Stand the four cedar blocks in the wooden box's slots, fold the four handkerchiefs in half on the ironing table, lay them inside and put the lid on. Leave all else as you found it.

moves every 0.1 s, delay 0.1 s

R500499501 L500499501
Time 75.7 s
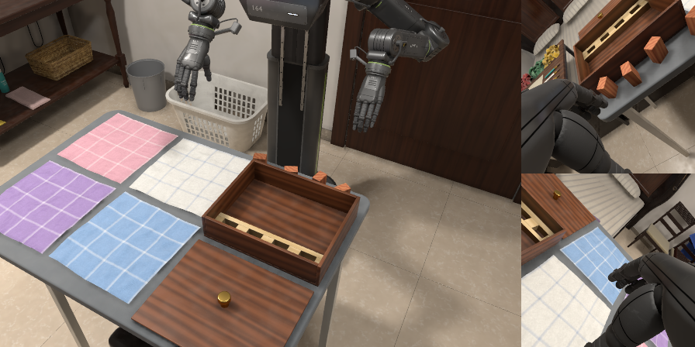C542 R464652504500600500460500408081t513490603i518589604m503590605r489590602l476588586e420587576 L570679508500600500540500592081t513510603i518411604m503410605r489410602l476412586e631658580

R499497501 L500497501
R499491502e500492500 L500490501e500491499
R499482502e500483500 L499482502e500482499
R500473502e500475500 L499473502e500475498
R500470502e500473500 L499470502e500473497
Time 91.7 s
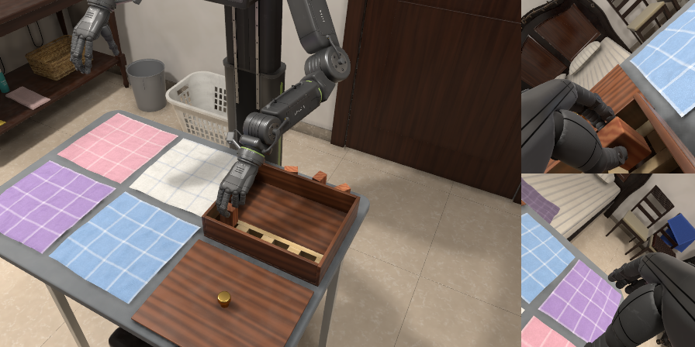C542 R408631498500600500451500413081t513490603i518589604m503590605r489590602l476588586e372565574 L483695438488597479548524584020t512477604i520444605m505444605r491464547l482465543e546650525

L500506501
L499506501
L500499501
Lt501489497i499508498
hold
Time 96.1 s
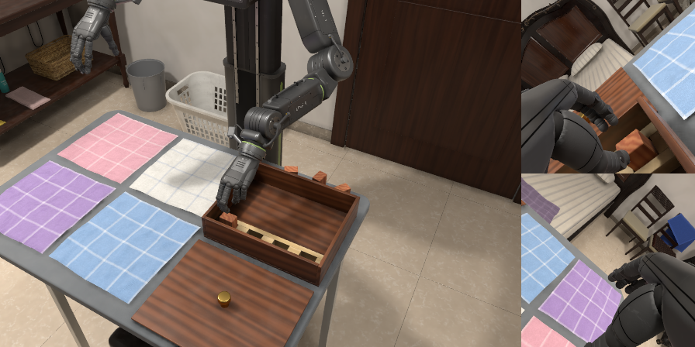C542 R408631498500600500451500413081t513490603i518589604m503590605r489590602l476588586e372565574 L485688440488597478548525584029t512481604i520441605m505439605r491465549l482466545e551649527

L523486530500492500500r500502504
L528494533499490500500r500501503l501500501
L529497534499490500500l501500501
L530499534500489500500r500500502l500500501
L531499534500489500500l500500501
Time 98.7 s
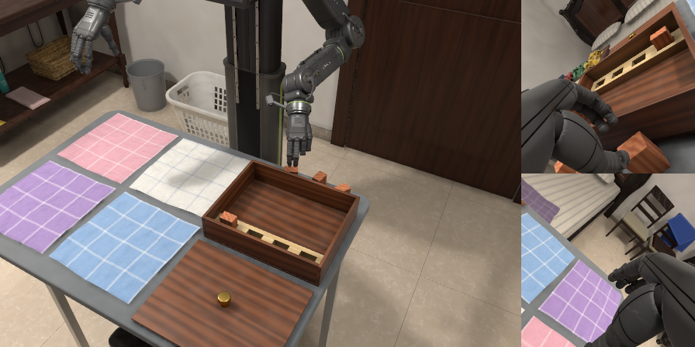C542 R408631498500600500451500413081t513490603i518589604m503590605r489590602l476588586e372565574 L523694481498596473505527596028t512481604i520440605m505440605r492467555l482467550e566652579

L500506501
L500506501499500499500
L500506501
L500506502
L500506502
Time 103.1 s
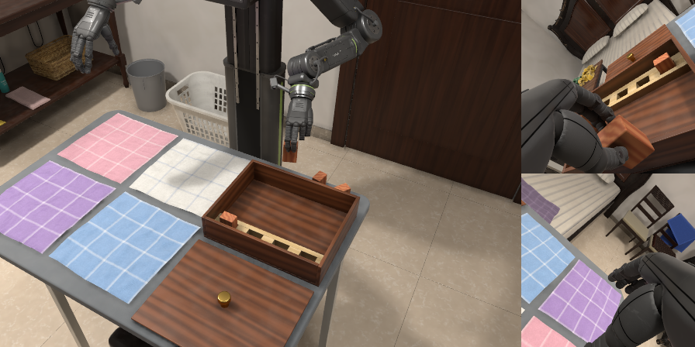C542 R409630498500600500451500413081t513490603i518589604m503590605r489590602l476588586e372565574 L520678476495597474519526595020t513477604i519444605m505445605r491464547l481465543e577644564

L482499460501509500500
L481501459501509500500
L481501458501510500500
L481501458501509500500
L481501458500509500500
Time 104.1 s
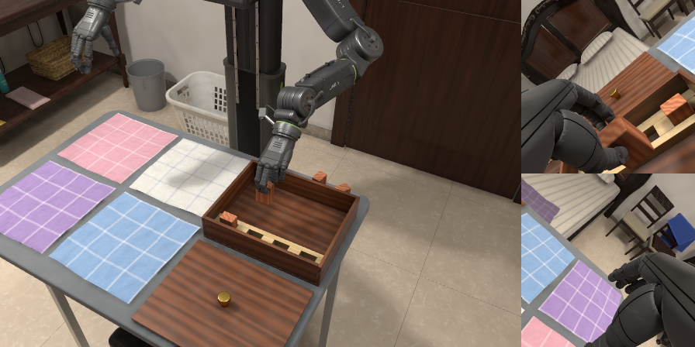C542 R409631498500600500451500413081t513490603i518589604m503590605r489590602l476588586e372565574 L504680438490597480545522587020t513477604i519444605m505445605r491464547l481465543e563639525

L488520480
L490521486500501500500
L492519491
L494515494
L496508497499500500500
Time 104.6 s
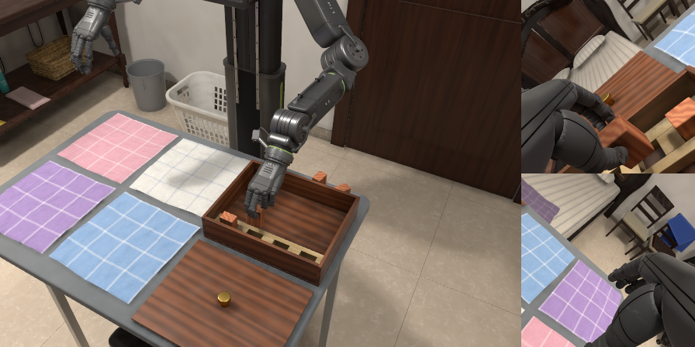C542 R409631498500600500451500413081t513490603i518589604m503590605r489590602l476588586e372565574 L499689430489598481547522585020t513477604i519444605m505445605r491464547l481465543e554642520

L498504500
hold
L500499501
hold
hold
L500500501
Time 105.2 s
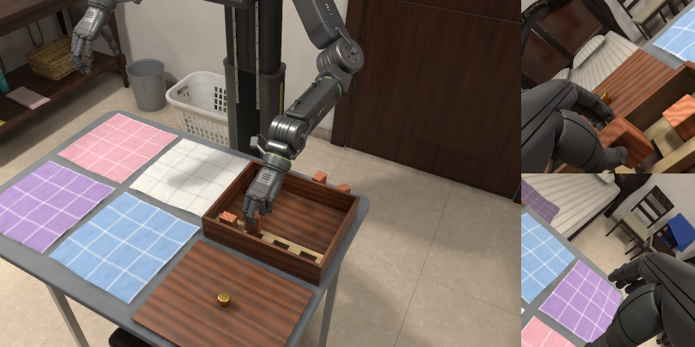C542 R409630498500600500451500413081t513490603i518589604m503590605r489590602l476588586e372565574 L498691429489598481547522585020t513477604i519444605m505445605r491464547l481465543e553642520

L500502501
L500504501499500500500
L500505500499501500500t500488497i500505499m500507497
L500506500499501499500
L500505500
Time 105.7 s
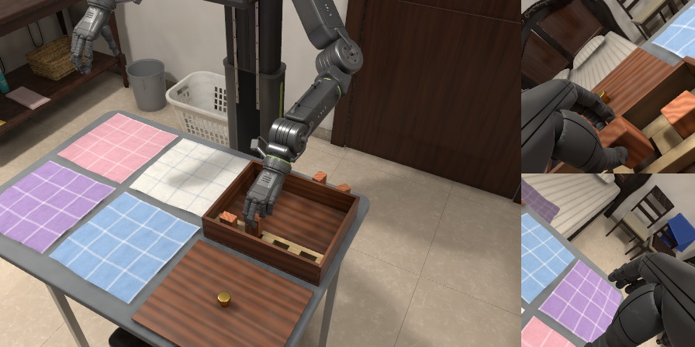C542 R409630498500600500451500413081t513490603i518589604m503590605r489590602l476588586e372565574 L499693428489597480548523585020t513478604i520445605m505445605r491464547l481465543e553643520

L499505501499500500500
L499505501
L500506501
L500505501
L500505501
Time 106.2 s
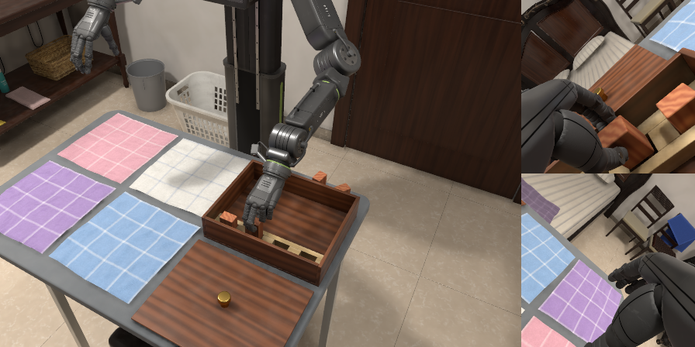C542 R409631498500600500451500413081t513490603i518589604m503590605r489590602l476588586e372565574 L498696428489597479548523584020t513478604i520445605m505445605r491464547l481465543e551644520

L499505501
L499505501
hold
L500501502
hold
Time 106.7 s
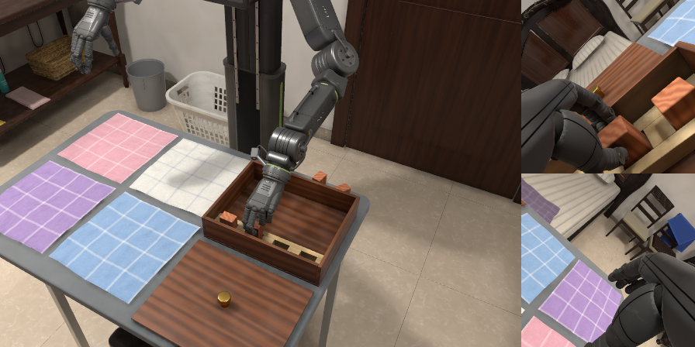C542 R409631498500600500451500413081t513490603i518589604m503590605r489590602l476588586e372565574 L498698428489597479548523585020t512478604i520445605m505445605r491464547l481465543e550644520

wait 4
L499498502
hold
hold
hold
Lt501493498i500503499m500504498
L500499503t500499500i500501500m500501500
L500498503t500501500i500499500m500499500
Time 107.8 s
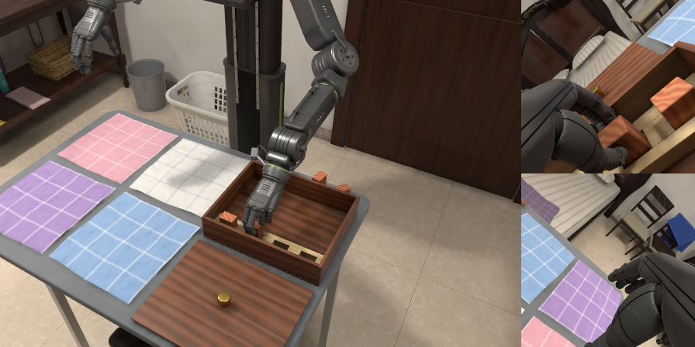C542 R409631498500600500451500413081t513490603i518589604m503590605r489590602l476588586e372565574 L498698428489597479548523585021t513478604i520445605m506445604r491464547l481465543e550644520

L501498503t500501500i500498500m500498500
Lt500501500i500497500m500498500
L500498502t500501500m500498500
Lr500500501l500500501
Lm500499500r500501504l501502502
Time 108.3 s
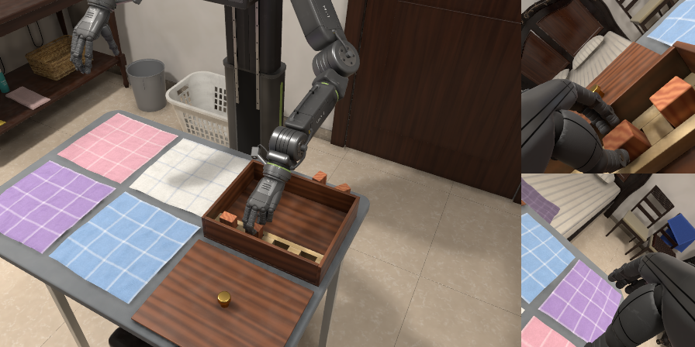C542 R409630498500600500451500413081t513490603i518589604m503590605r489590602l476588586e372565574 L499698428489597479548523585026t512480605i520442605m506442605r491464547l481465543e551644520

Lm500499500r500501503l501503503
Li500499500r500501505l500501503
Lr500500503l500500502
L500498502r500499503l500500502
L500494502r500500502
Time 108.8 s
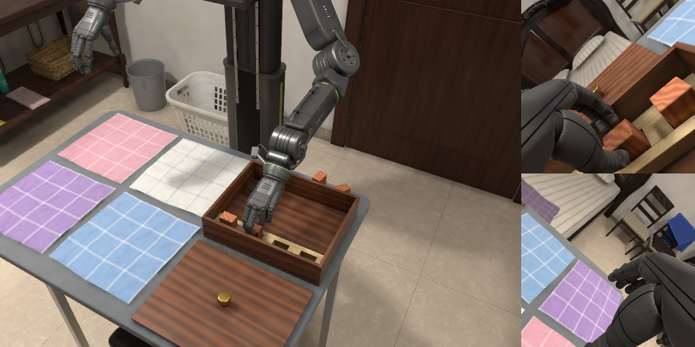C542 R409631498500600500451500413081t513490603i518589604m503590605r489590602l476588586e372565574 L499698428489597479548523585027t512481605i520441605m506441605r491465553l481467547e551644520

L500490502l501500501
L500485502l501500501
L501480503r500501501l501500501
L503476507l500500502
L505475511
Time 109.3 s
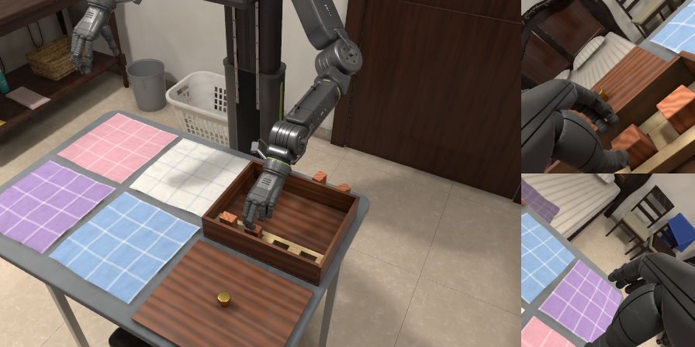C542 R409631498500600500451500413081t513490603i518589604m503590605r489590602l476588586e372565574 L499691429489597479548523585027t512481605i520441605m506441605r491466555l482467549e554643521

L508477515500498500500
L510481517500495500500
L512488518500490500500
L514495519500487500500
L515499519500484500500
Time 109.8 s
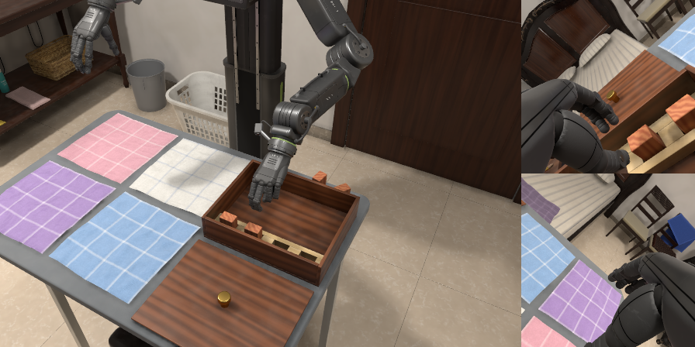C542 R409630498500600500451500413081t513490603i518589604m503590605r489590602l476588586e372565574 L503684435491597478541523588027t512481605i520441605m506441605r491466555l482467550e561643527

L515500519499484500500
L515499518499483500500
L515499519499483499500
L515500518500483499500e498511519
L515500518500484500500
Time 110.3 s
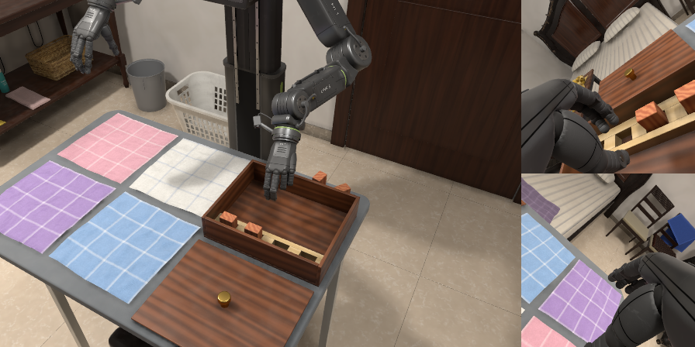C542 R409630498500600500451500413081t513490603i518589604m503590605r489590602l476588586e372565574 L511684443497597476517524595027t512481605i520441605m506441605r491466555l482467550e562649538

L515500518500484500500
L516499519500484500500
L516499519500483499500
L516500519499483499500
L515500518499483499500
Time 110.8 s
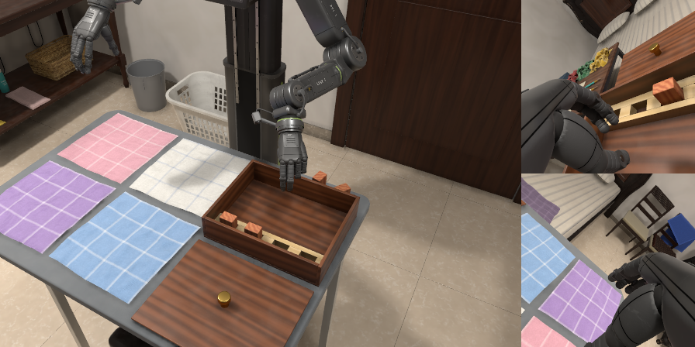C542 R409631498500600500451500413081t513490603i518589604m503590605r489590602l476588586e372565574 L518684451503597476492524597027t512481605i520441605m506441605r491466555l482467550e560654546

L515500518500484500500
L514500518500484500500
L515500518500484500500
L515500518500483499500
L515500518500483499500e485511515
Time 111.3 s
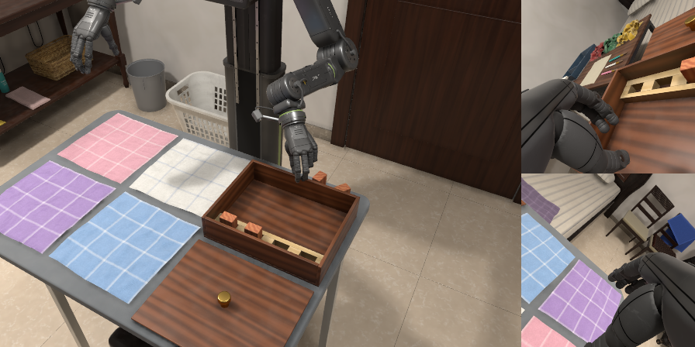C542 R408631498500600500451500413081t513490603i518589604m503590605r489590602l476588586e372565574 L525684459509597477468525591027t512481605i520441605m506441605r491466555l482467550e556658554

L515499518499483500500e478513517
L515499518499484500500e473515519
L515500518500484500500e467515520
L515500518500484499500e459516520
L515500517500484499500e455514518
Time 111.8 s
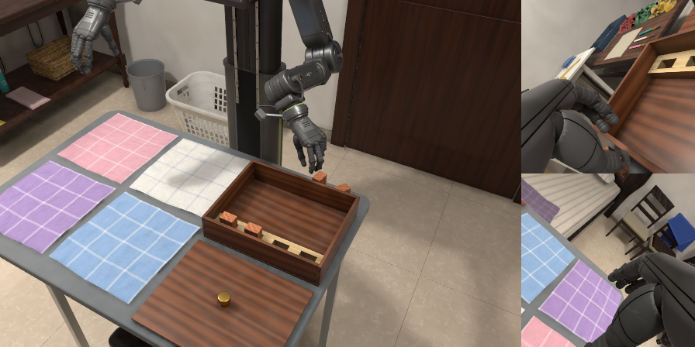C542 R408630498500600500451500413081t513490603i518589604m503590605r489590602l476588586e372565574 L534684467515597480443525578027t512481605i520441605m506441605r491466555l482467550e544664563

L514500516500485499500e457511515
L513500515500486500500e462507512
L512501514500487500500e468505509
L509505511500490499500e475503507
L507508508500493499500e481502505
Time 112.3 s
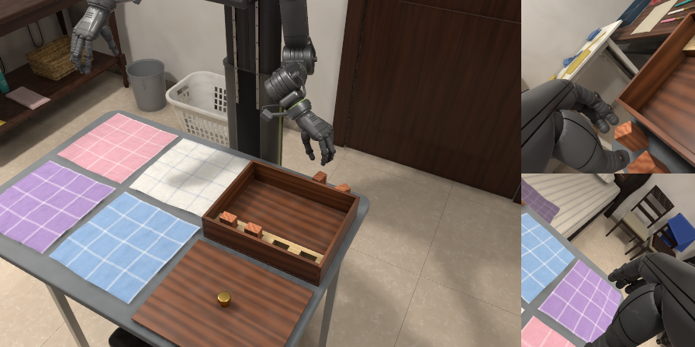C542 R408631498500600500451500413081t513490603i518589604m503590605r489590602l476588586e372565574 L539685473519597483429525566027t512481605i520441605m506441605r491466555l482467550e528668569

L504513504
L502515502500498500500
L500514501
L500512502
hold
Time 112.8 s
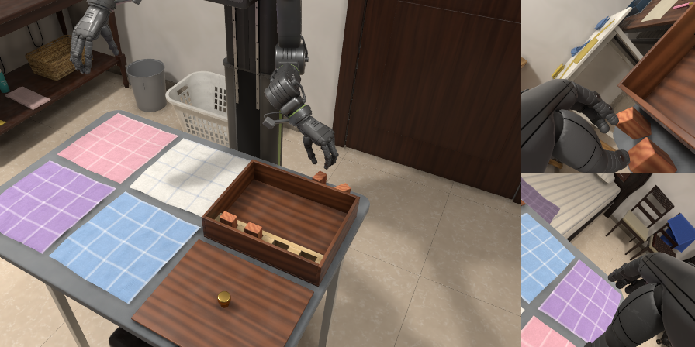C542 R408631498500600500451500413081t513490603i518589604m503590605r489590602l476588586e372565574 L540691474520597484426526562027t512481605i520441605m506441605r491466555l482467550e525668571

hold
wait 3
L500500500
L501500500
hold
L501499500
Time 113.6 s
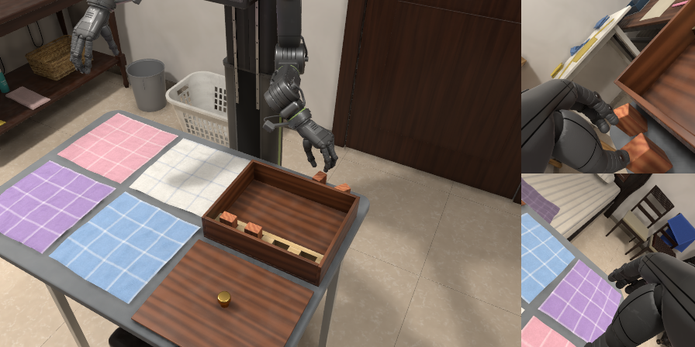C542 R408631498500600500451500413081t513490603i518589604m503590605r489590602l476588586e372565574 L540692474520597484426526562027t512481605i520441605m506441605r491466555l482467550e525668571

hold
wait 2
L500501501t500503500i500497500m500497500
L500503501499500500500
L499505501
L499506500
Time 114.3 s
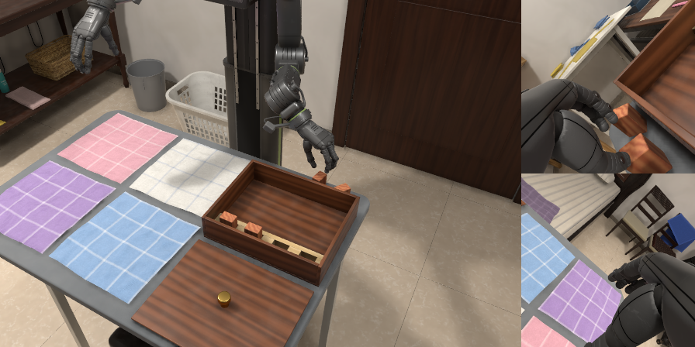C542 R408631498500600500451500413081t513490603i518589604m503590605r489590602l476588586e372565574 L540693474520597483426526562033t512483605i520438605m506438605r491466555l482467550e525668571

L499506500
L500506500
L500506501
L500507501
L500506501
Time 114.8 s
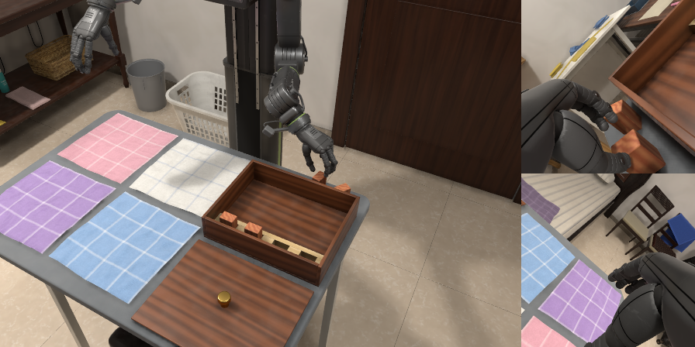C542 R408631498500600500451500413081t513490603i518589604m503590605r489590602l476588586e372565574 L540696474520597483426526562033t512483605i520438605m506438605r491466555l482467550e525668571

L499506501
L500506501
L500506501
L500506500
L500506500
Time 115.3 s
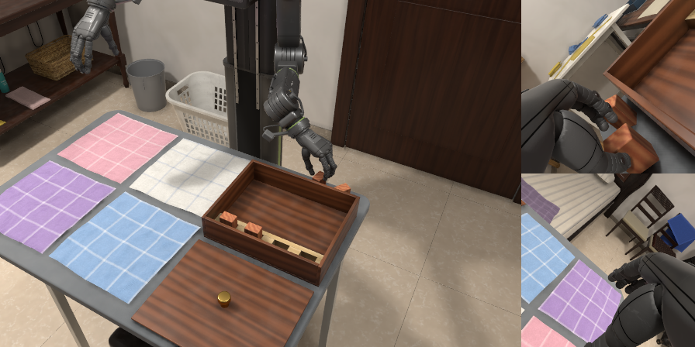C542 R408631498500600500451500413081t513490603i518589604m503590605r489590602l476588586e372565574 L540700473520597483426526562033t512483605i520438605m506438605r491466555l482467550e525668571

L500506501
L500506501
L500505501
L500503501
hold
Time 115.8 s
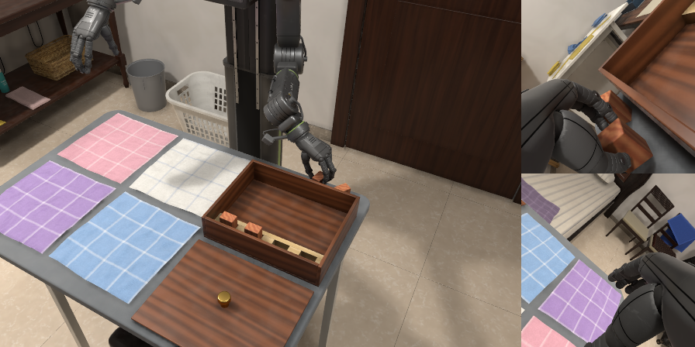C542 R408631498500600500451500413081t513490603i518589604m503590605r489590602l476588586e372565574 L540702473520597483426526562033t512483605i520438605m506438605r491466555l482467550e524668571

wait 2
Lt500494500i500504500m500504500
Li500505500
Lt500494500i500505500m500504500
Lt500495500i500505500m500504500
Lt500501500i499505500m500505500
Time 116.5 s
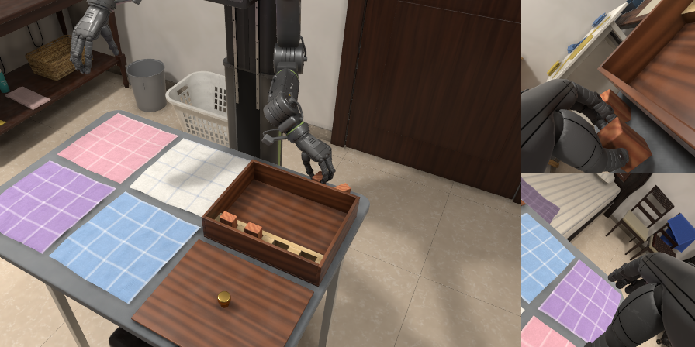C542 R408631498500600500451500413081t513490603i518589604m503590605r489590602l476588586e372565574 L540702474520597483426526562024t512478605i520442605m506442605r491466555l482467550e524668571

Lt500497499i499501500m500501500
Lt501491498i499503499m499502499r500500499l501500499
Lt502485496i499504498m499503498r500500497l501500498
Lt501486496i499506498m500505498
Lt501486496i499507498m500506498l501500498
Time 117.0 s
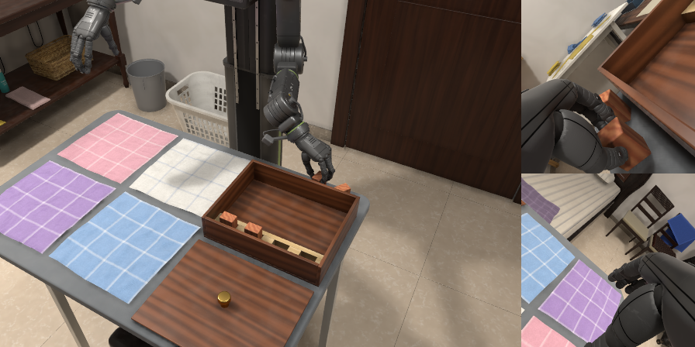C542 R408631498500600500451500413081t513490603i518589604m503590605r489590602l476588586e372565574 L540702474520597483426526562020t513476604i520443605m505443605r491466553l482467548e524668571

Lr500500498l501500498
Lr500500498
Lr500500498l500500498
hold
L501498501t501487496r500500498l500500498
L501494501
L500489501
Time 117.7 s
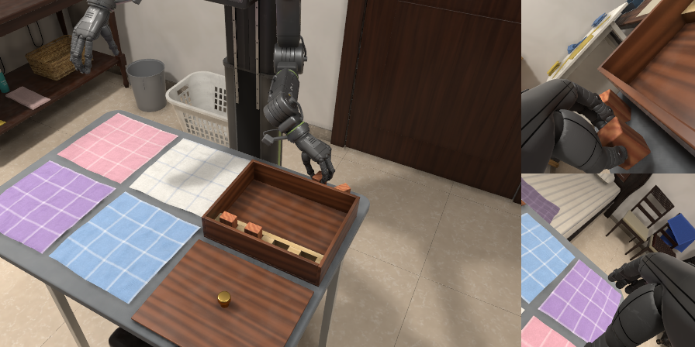C542 R408631498500600500451500413081t513490603i518589604m503590605r489590602l476588586e372565574 L540702474520597483426526562020t512476604i519443605m505443605r492467549l482467545e525668571

L500483501r500499498l500499499
L500479501
L500477501500502500500
L500476501500505500500e509499500
L500476501500509500500e515499502
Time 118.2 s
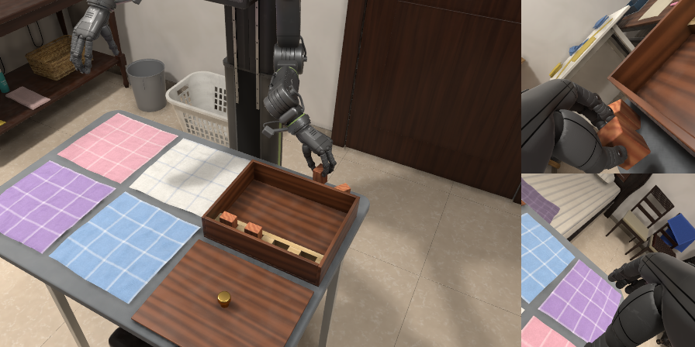C542 R408631498500600500451500413081t513490603i518589604m503590605r489590602l476588586e372565574 L540694474520597483427526563020t512476604i519443605m505443605r492466548l482466544e525668571

L501475501500512500500
L501475501500514500500
L501474501500516500500t500488497r500499499l500499499
L500475499500516500500
L498478496500517500500
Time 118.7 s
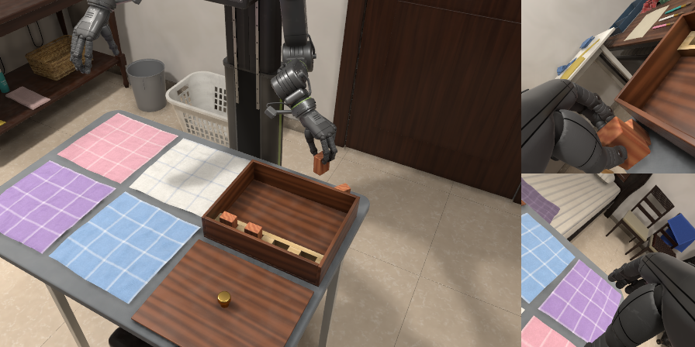C542 R408630498500600500451500413081t513490603i518589604m503590605r489590602l476588586e372565574 L540683473516597480441526577020t512476604i519444605m505443605r492465547l482465543e535667573

L496483491500516500500
L493489486501516500500
L491494481501516501500
L489498478500516501500
L488500476500516501500
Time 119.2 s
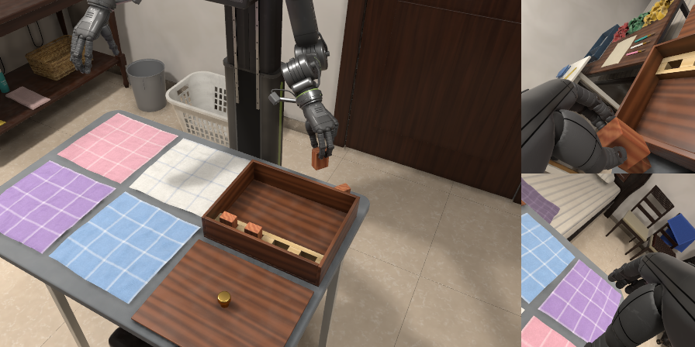C542 R408631498500600500451500413081t513490603i518589604m503590605r489590602l476588586e372565574 L536677466509597477465525590020t511476604i519444605m505444605r492465547l482465543e543665567

L488501476500516500500e518493478
L488500476500517500500
L489500476500517500500
L488500476500517501500
L488500475500516501500
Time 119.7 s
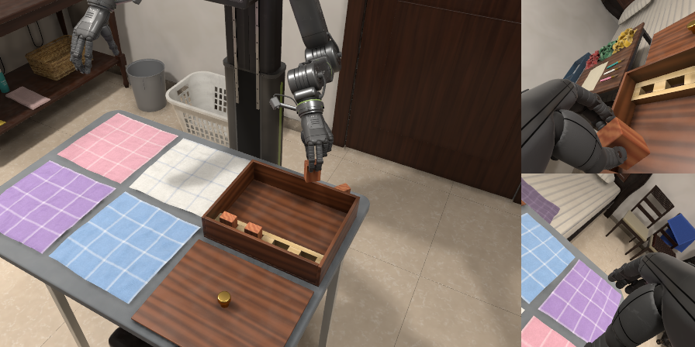C542 R408631498500600500451500413081t513490603i518589604m503590605r489590602l476588586e372565574 L531678456504597476487524596020t511476604i519444605m505444605r492465547l482465543e551661556

L487501475500516501500
L487501475500516500500
L488500476500516500500
L488500476500516500500
L488500476500516501500
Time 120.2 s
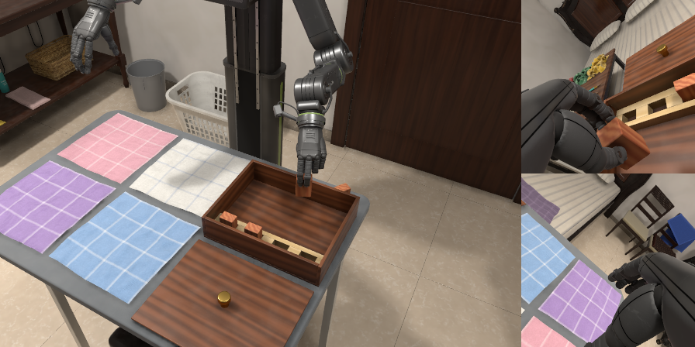C542 R408631498500600500451500413081t513490603i518589604m503590605r489590602l476588586e372565574 L525678444498597477511523597020t511476604i519444605m505444605r492465547l482465543e556656544

L487500476500517501500
L487500476500517501500
L488500476500516500500
L489501476500515500500
L489503478500513500500
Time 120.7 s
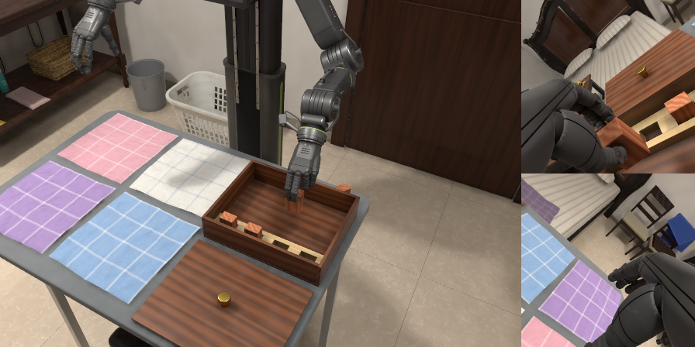C542 R409631498500600500451500413081t513490603i518589604m503590605r489590602l476588586e372565574 L519679433492597479536523591020t511476604i519444605m505444605r492465547l482465543e558648531

L490507481500510501500
L491511484500507501500
L491515487
L492517489
L493517491
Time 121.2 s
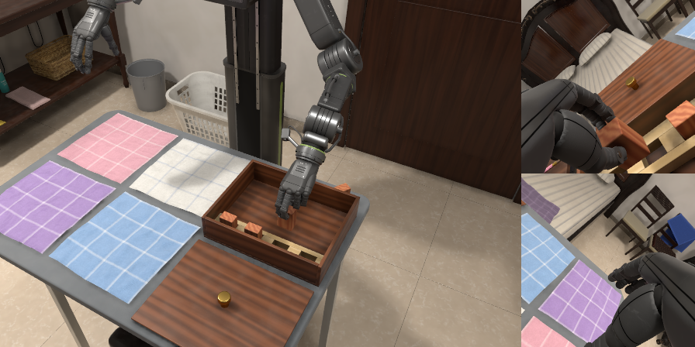C542 R409631498500600500451500413081t513490603i518589604m503590605r489590602l476588586e372565574 L515684424488597481546523586020t511476604i519444605m505444605r492465547l482465543e552646523

L495515493
L496511495
L497508497
L498504499
hold
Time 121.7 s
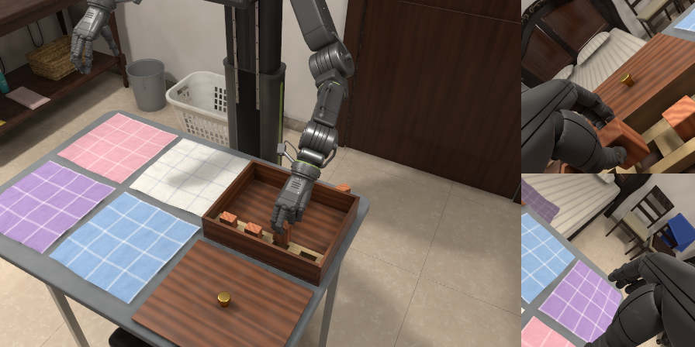C542 R409631498500600500451500413081t513490603i518589604m503590605r489590602l476588586e372565574 L513691421488597481546523586020t511476604i519444605m505444605r492465547l482465543e548646520

hold
hold
Lt502487496i500506499m499506498r500499500
hold
L499498502
hold
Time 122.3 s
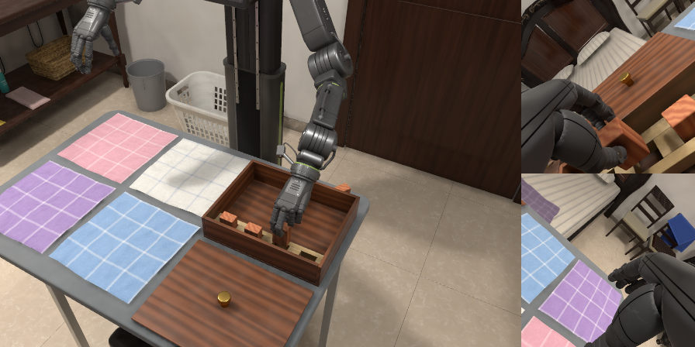C542 R409631498500600500451500413081t513490603i518589604m503590605r489590602l476588586e372565574 L513691420489597480546523586020t512476604i520444605m505444605r492464547l482465543e548646520

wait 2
L500499502
L499501502499501500500
L499503502
L499505501
L499506501500501501500
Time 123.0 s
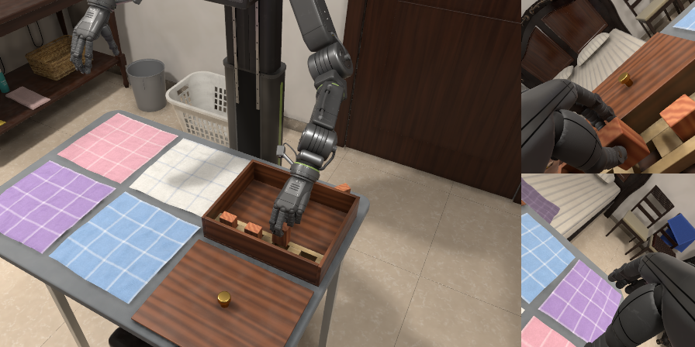C542 R409630498500600500451500413081t513490603i518589604m503590605r489590602l476588586e372565574 L513692421488597480547523585020t512476604i520444605m504444605r492464547l482465543e547646520

L499506501
L499505502
L499505502
L499505502
L499506501
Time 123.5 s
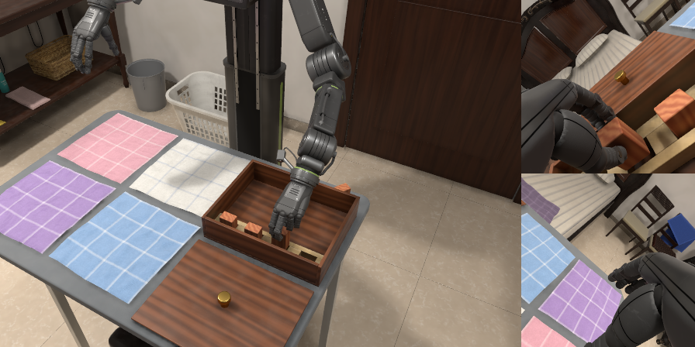C542 R409631498500600500451500413081t513490603i518589604m503590605r489590602l476588586e372565574 L513695421487597480548524585020t512476604i520444605m504444605r492464547l482465543e546646520

L499506501
L499506501
L499504501
L499503501
L500501501
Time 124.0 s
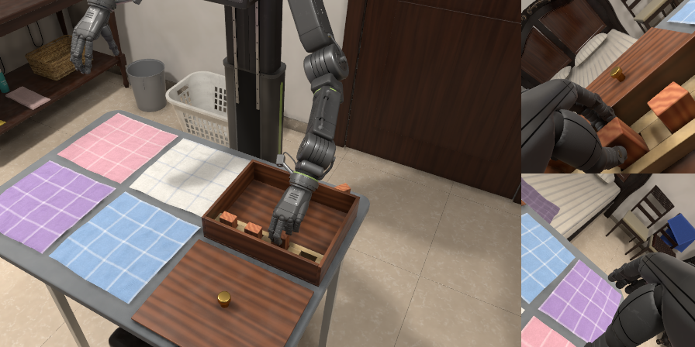C542 R409631498500600500451500413081t513490603i518589604m503590605r489590602l476588586e372565574 L512698420487597480548523585020t512476604i520444605m504444605r492464547l482465543e545647520

L500500502
hold
hold
hold
Lt501491498i499505499m500505499
L500498502t500497500i500501500m500501500
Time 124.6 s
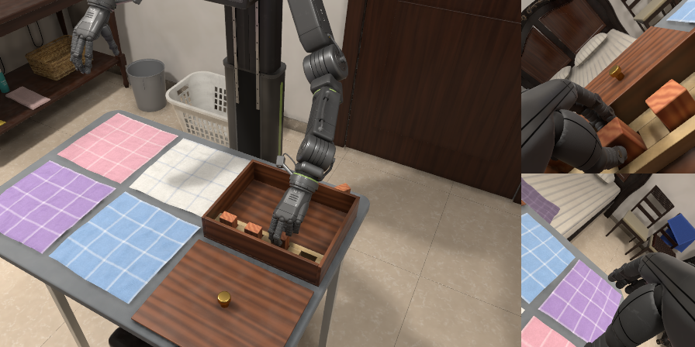C542 R409631498500600500451500413081t513490603i518589604m503590605r489590602l476588586e372565574 L512698420487597480548523585020t512476604i520444605m505443605r492464547l482465543e545647520

L500498503t500501500i500499500m500499500
L501498503t500501500i500498500m500498500
Lt500501500i500498500m500498500
L500498502t500501500i500498500m500498500
Lm500499500
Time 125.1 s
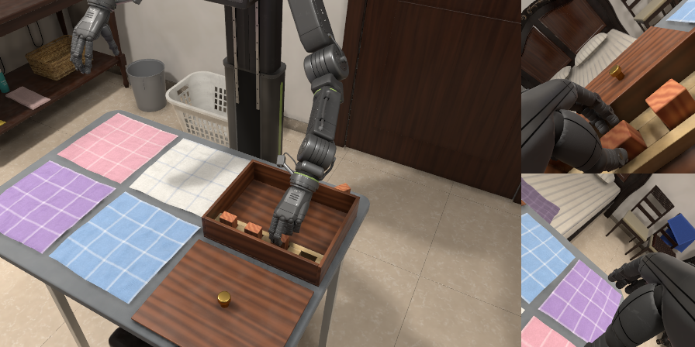C542 R409630498500600500451500413081t513490603i518589604m503590605r489590602l476588586e372565574 L513698421487597480548524585026t512479605i520441606m505441605r492464547l482465543e545647520

Lt501502500m500501500r500500501l500501501
Lm500501500r500502505l500502505
Lr500501504l501502505
Lr500501503l500500503
L500498502r500500502l500500501
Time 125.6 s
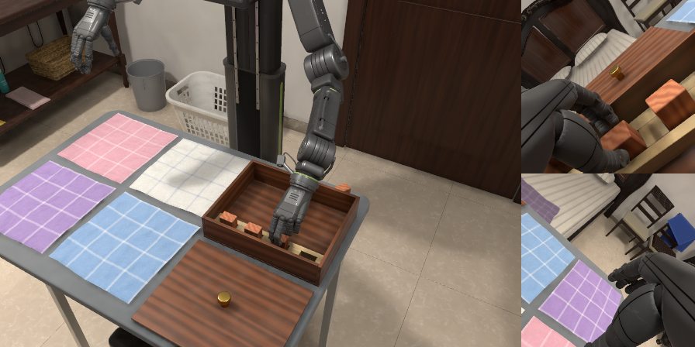C542 R409631498500600500451500413081t513490603i518589604m503590605r489590602l476588586e372565574 L513698421487597480548524585027t512480605i520440606m505441605r492466551l482467547e545647520

L500494502l500500501
L500488502m501500500r500500502
L500482503l501500501
L501477505m500499500r500500502l501500501
L504473510l500500501
